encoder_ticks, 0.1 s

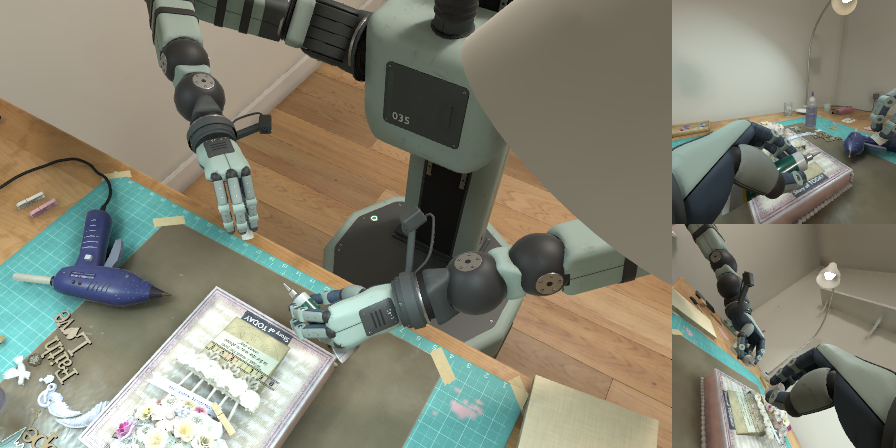R joints 128 61 61 124 5 3 -75, 499 -67 148, 44 53 -72, 40 60 69, 7, tips 12 28 104, 18 46 106, 3 50 105, -10 42 102. L joints 120 53 62 110 9 -1 -18, 548 58 117, 2 -82 -57, -96 13 -23, 19, tips 13 -22 105, 20 -53 106, 5 -53 105, -9 -36 47. Torso joints 465. Camera 830 290 722, -53 -35 -77, -54 84 -1
3507,2740,2742,3460,2109,2087,1197,7,12,28,104,18,46,106,3,50,105,-10,42,102,3415,2647,2759,3303,2156,2031,1844,19,13,-22,105,20,-53,106,5,-53,105,-9,-36,47,465

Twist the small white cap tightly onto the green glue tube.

3455,2761,2737,3424,2004,1996,1095,0,14,38,102,17,39,103,3,49,104,-10,43,102,3388,2637,2788,3305,2140,2042,1832,4,14,-30,102,19,-48,104,5,-49,103,-9,-36,47,465
